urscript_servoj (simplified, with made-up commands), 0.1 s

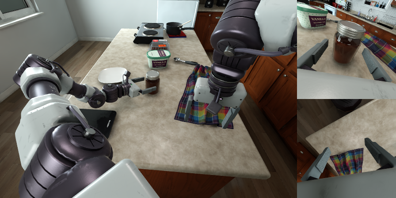R joints 130 -18 -106 80 -67 42 157, 419 159 1114, 0 0 -100, -57 82 0, 104. L joints 45 92 -98 97 43 1 -95, 516 555 986, 98 -8 -17, -8 -100 0, 104. Torso joints 737. Camera 108 68 1454, 48 56 -68, 76 -65 0
right: servoj([2.2703, -0.3120, -1.8462, 1.4008, -1.1705, 0.7304, 2.7334])
right: rq_move(0)
left: servoj([0.7832, 1.6002, -1.7049, 1.6959, 0.7475, 0.0099, -1.6553])
left: rq_move(0)
set_torso([0.737])

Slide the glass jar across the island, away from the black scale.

right: servoj([2.2710, -0.3109, -1.8437, 1.4041, -1.1710, 0.7293, 2.7360])
left: servoj([0.8088, 1.5394, -1.6631, 1.6351, 0.6806, -0.0022, -1.6459])
